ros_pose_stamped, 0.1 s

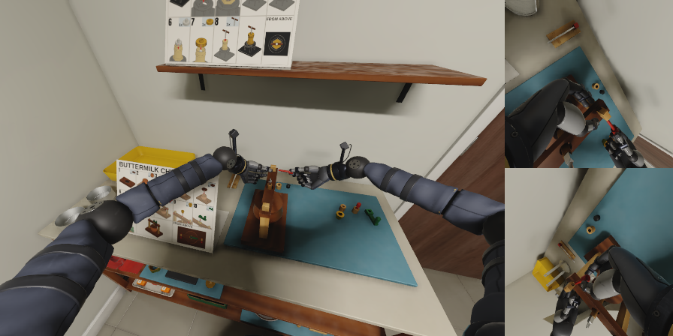R 618 -252 212, 37 93 -2, 31 -15 -94, 2, tips 15 35 124, 15 61 125, 7 45 63, -10 43 55, -22 42 51. L 639 -148 211, 3 -94 -34, -58 -30 76, 30, tips 15 -24 124, 23 -69 125, 6 -69 125, -10 -40 66, -21 -39 59. Base. Camera 135 -14 647, 77 -12 -63, -15 -99 0
right_pose: {position: {x: 0.6181, y: -0.2518, z: 0.2117}, orientation: {x: -0.715, y: 0.009, z: -0.250, w: 0.653}}
right_gripper: {position: 0.0025}
right_thumb: {thumb_x: 0.0147, thumb_y: 0.0353, thumb_z: 0.1240}
right_index: {index_x: 0.0155, index_y: 0.0606, index_z: 0.1252}
right_middle: {middle_x: 0.0066, middle_y: 0.0450, middle_z: 0.0627}
right_ring: {ring_x: -0.0100, ring_y: 0.0434, ring_z: 0.0555}
right_little: {little_x: -0.0219, little_y: 0.0419, little_z: 0.0509}
left_pose: {position: {x: 0.6387, y: -0.1484, z: 0.2105}, orientation: {x: 0.783, y: -0.240, z: 0.185, w: 0.543}}
left_gripper: {position: 0.0301}
left_thumb: {thumb_x: 0.0149, thumb_y: -0.0241, thumb_z: 0.1244}
left_index: {index_x: 0.0233, index_y: -0.0690, index_z: 0.1251}
left_middle: {middle_x: 0.0062, middle_y: -0.0694, middle_z: 0.1255}
left_ring: {ring_x: -0.0099, ring_y: -0.0402, ring_z: 0.0660}
left_little: {little_x: -0.0214, little_y: -0.0387, little_z: 0.0594}
base: {forward: 0.0000, left: 0.0000, turn_left: 0.000}

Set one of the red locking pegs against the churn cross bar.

right_pose: {position: {x: 0.6186, y: -0.2510, z: 0.2122}, orientation: {x: -0.721, y: 0.014, z: -0.249, w: 0.646}}
right_gripper: {position: 0.0000}
right_thumb: {thumb_x: 0.0160, thumb_y: 0.0489, thumb_z: 0.1192}
right_index: {index_x: 0.0175, index_y: 0.0475, index_z: 0.1201}
right_middle: {middle_x: 0.0066, middle_y: 0.0450, middle_z: 0.0626}
right_ring: {ring_x: -0.0101, ring_y: 0.0437, ring_z: 0.0553}
right_little: {little_x: -0.0212, little_y: 0.0412, little_z: 0.0510}
left_pose: {position: {x: 0.6377, y: -0.1489, z: 0.2104}, orientation: {x: 0.783, y: -0.240, z: 0.185, w: 0.543}}
left_gripper: {position: 0.0305}
left_thumb: {thumb_x: 0.0146, thumb_y: -0.0238, thumb_z: 0.1246}
left_index: {index_x: 0.0233, index_y: -0.0692, index_z: 0.1252}
left_middle: {middle_x: 0.0062, middle_y: -0.0696, middle_z: 0.1255}
left_ring: {ring_x: -0.0098, ring_y: -0.0404, ring_z: 0.0665}
left_little: {little_x: -0.0212, little_y: -0.0386, little_z: 0.0593}
